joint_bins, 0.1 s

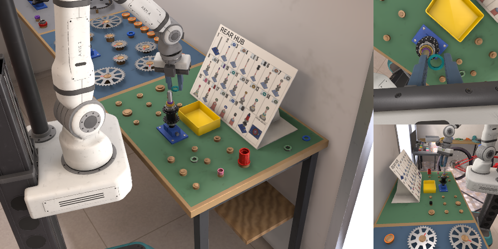R joints -25 3 137 11 33 -46, 375 172 207, 9 15 -98, 88 -47 1, 26. Torso joints 536. Camera 106 -1068 1023, 19 77 -61, 97 -26 -3

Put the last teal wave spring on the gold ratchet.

124 130 130 128 124 131 48 128
